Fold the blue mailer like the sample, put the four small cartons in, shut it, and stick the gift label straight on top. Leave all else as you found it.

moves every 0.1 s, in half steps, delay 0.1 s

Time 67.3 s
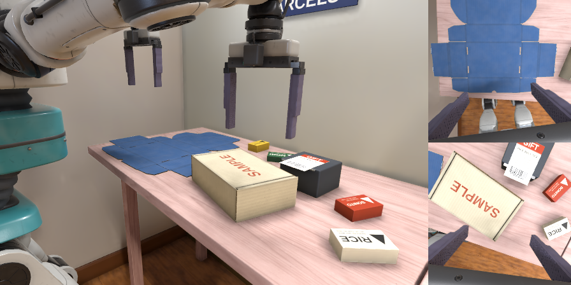C514 R522527385500600500579500438128e485475321 L441510481500600500579500438128e371458504

hold
B500500498
B500500491
B500500482
B500500474
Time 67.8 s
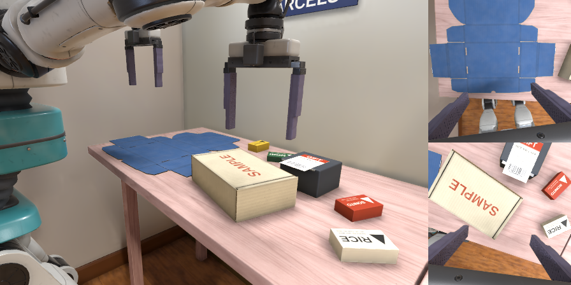C514 R522527382500600500577500437128e484475320 L442510480500600500577500437128e372458504

R499500498 B500500466
R499500498 L502500499 B500500457
B500500450
R501500497 L501500497 B500500444
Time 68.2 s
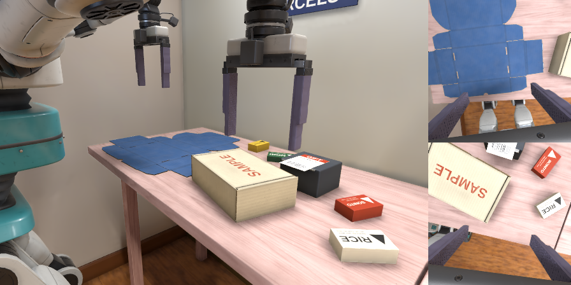C514 R519527365500600500570500428128e475474308 L452510471500600500570500428128e383458503

B500500438
B500500432
B500500428
B500500425
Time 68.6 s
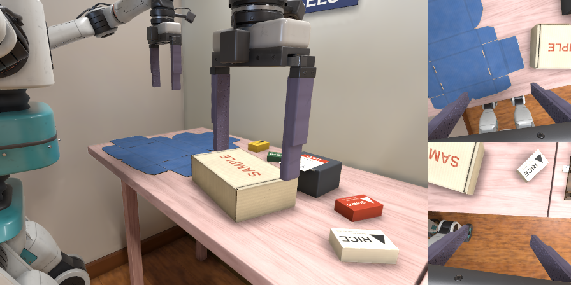C514 R510527336500600500554500416128e456474290 L465510453500600500554500416128e403458499

R497500499 B500500422
B500500420
B500500420
B500500420
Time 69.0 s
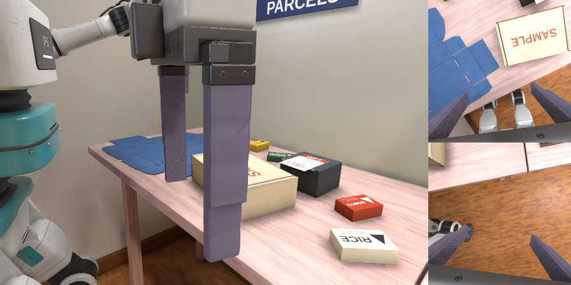C514 R490527304500600500532500405128e428473273 L475510429500600500532500405128e427458488

B500500421
B500500424
B500500427
R500500500 L500500500 B500500431
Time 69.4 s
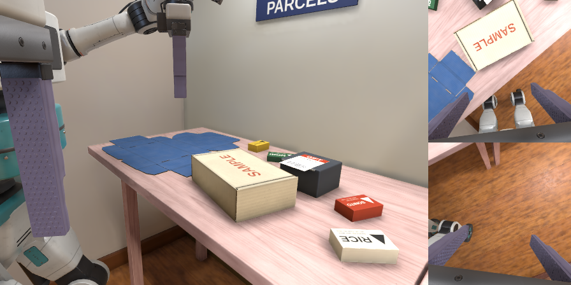C514 R465527277500600500508500400128e396473262 L480510403500600500509500400128e447458471

B500500436
B500500442
B500500448
R501500502 B500500455
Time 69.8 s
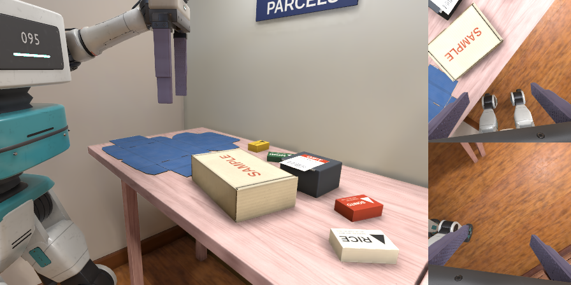C514 R440527262500600500489500401128e369473260 L479510381500600500489500401128e460458454

L501500502 B500500463
B500500471
B500500479
R503500501 B500500488
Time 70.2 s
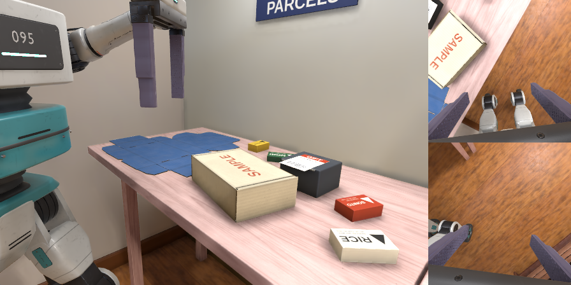C514 R425527255500600500479500402128e352474261 L477510370500600500479500402128e466458443

L501500502 B502500496
B512500499
B525500500
B533500499
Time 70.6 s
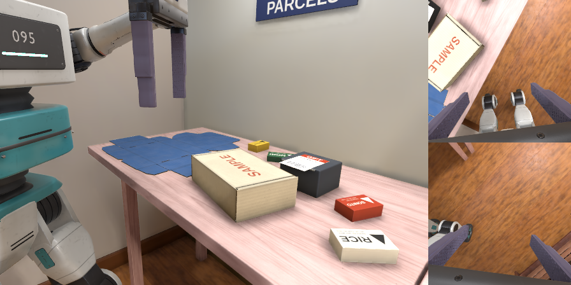C514 R426527254500600500477500403128e352475260 L479510368500600500477500403128e469458441

B530500499
B517500500
B504500503
B498500510
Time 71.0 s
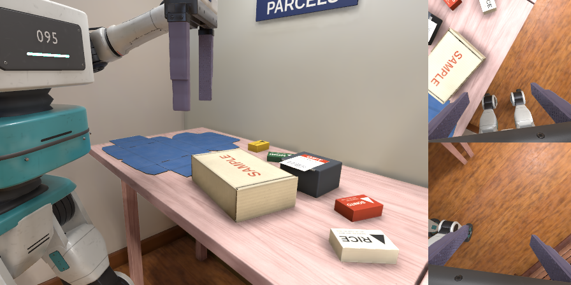C514 R437528251499600500477500403128e363475258 L490511365499600500477500403128e481458438

B498500519
B499500527
R503500501 B500500535
L499500503 B500500542
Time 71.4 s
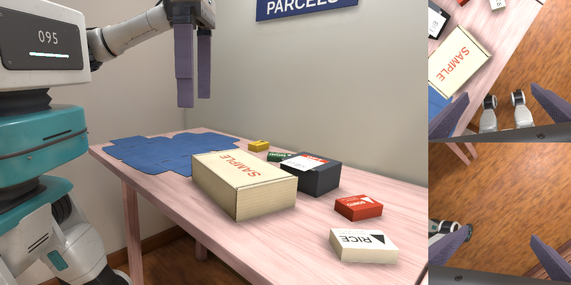C514 R446527255500600500484500401128e370475257 L491510372500600500484500401128e478458444

R503500501 B500500549
B500500556
B500500562
L501500502 B500500567
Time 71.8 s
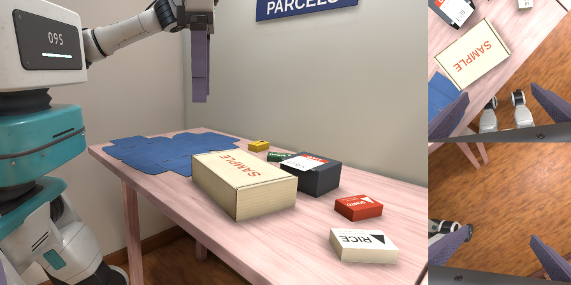C514 R464527265500600500497500400128e391476256 L493510388500600500497500400128e470458458

B500500571
B500500574
R501500502 B500500577
B500500580
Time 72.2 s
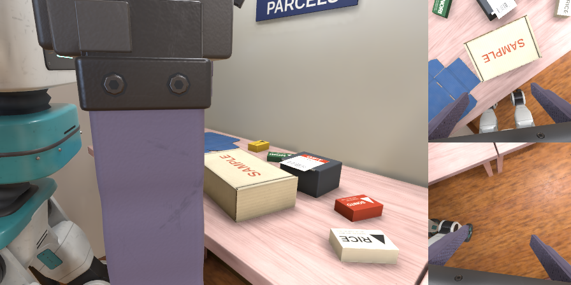C514 R493527289500600500522500402128e421476261 L491510415500600500522500402128e454458475

B500500581
B500500581
B500500580
B500500578
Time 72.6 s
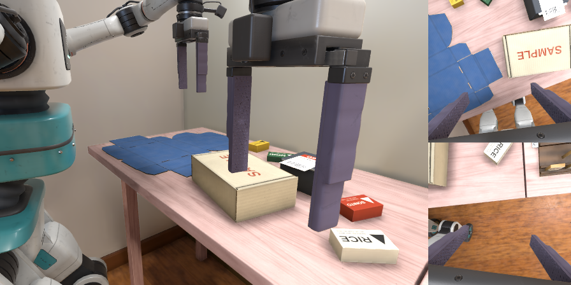C514 R516528320500600500545500411128e453476275 L482510441500600500545500411128e431458490

B500500575
B500500572
B500500568
B500500564
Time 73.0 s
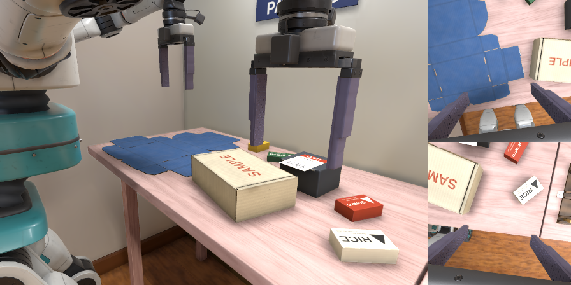C514 R529527352500600500565500424128e479476295 L469510463500600500565500424128e408458499

B500500558
R502500499 B500500551
B500500545
B500500538
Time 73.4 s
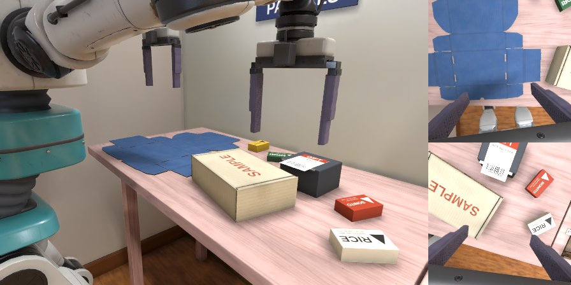C514 R534528378500600500577500436128e495476314 L456510477500600500577500436128e388458502

R499500498 L502500499 B500500530
B500500521
B500500513
R502500499 L501500497
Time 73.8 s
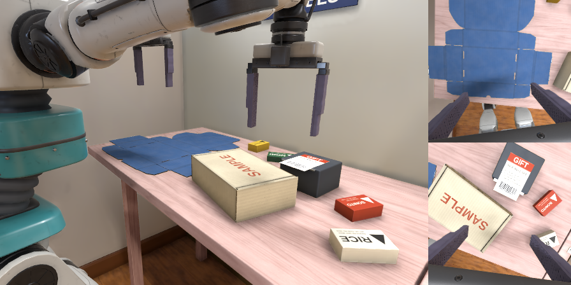C514 R535528390500600500582500442128e502475325 L449510482500600500582500442128e378458501

hold
hold
hold
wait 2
R497504503501502502500
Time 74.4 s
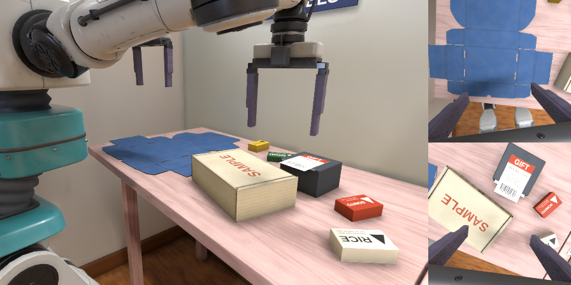C514 R535528391500600500582500443128e502475325 L448510482500600500582500443128e377458501

R496512510504504505500
R492520518505504507500e506520504
R487526527507506508500e512536508
R481532538509508512500
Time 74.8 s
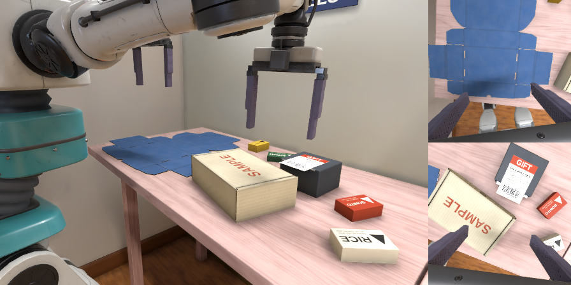C514 R534530393497600502581504441128e503477326 L448510482500600500582500443128e377458501

R475534551510510515500
R470538559509510518500
R463536570509508518500e521542537 Le500500500
R457534582509506516500e523532542
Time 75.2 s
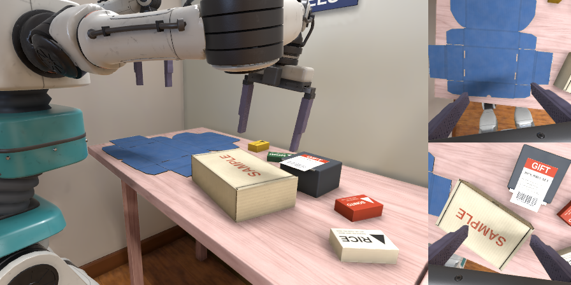C514 R529538404487599510575516436128e507487331 L448510482500600500582500443128e377458501

R453526592508504514500e524532555
R446522597506504515500e525532568
R440518597503502514500e524518570
R437510596500500511500e523506579
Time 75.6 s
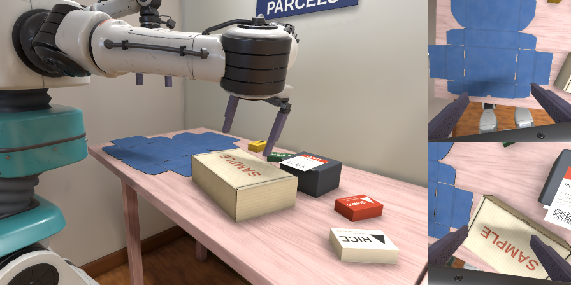C514 R518544424475596515570529435128e512494343 L448510482500600500582500443128e377458501

R436500594498498505500e520496582
R438496587496498500500e516480584
R443492579492500497500e511470582
R450488569491500493500e506462579
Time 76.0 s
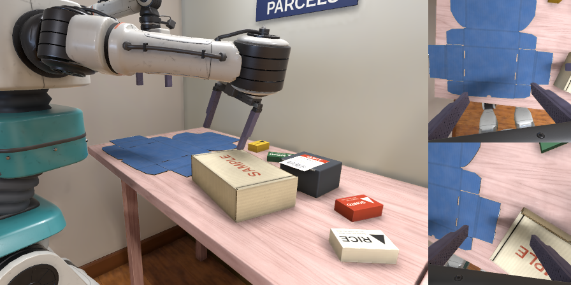C514 R504545444471595513569530434128e516493362 L448510482500600500582500443128e377458501

R457488560491500488500e502456577
R466488550492502486500e494452567
R478486541493502483500e491444558
R485486532493504481500e488446550
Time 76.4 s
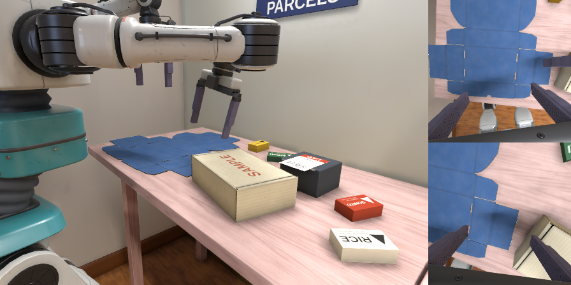C514 R495542458479598506571519432128e516484379 L448510482500600500582500443128e377458501

R493486524494506481500e485452545
R499486520495506483500e485450532
R502488516497504486500e485458527
R504488511497504488500e488472520
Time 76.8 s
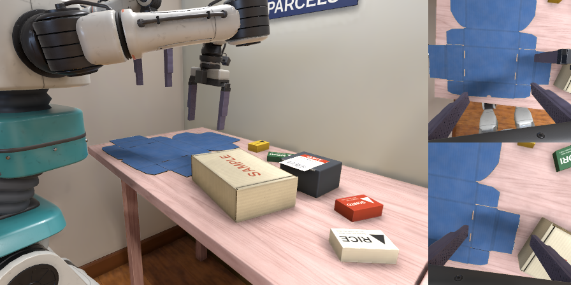C514 R493539464493600501570506429128e513472390 L448510482500600500582500443128e377458501

R505492507499504492500e492480512
R501496504500502496500e494486507
hold
hold
